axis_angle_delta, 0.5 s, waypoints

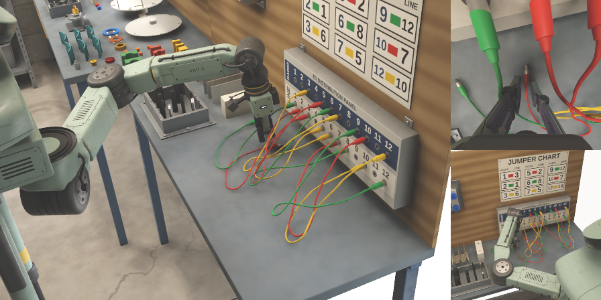R 778 94 36, 13 -4 -99, -30 -95 0, 18. Base. Camera 177 -955 829, 34 75 -56, 88 -46 -9

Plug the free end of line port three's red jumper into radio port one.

position: 0.2 -0.1 -1.8; rotation: -0.45 0.77 0.45 0.2
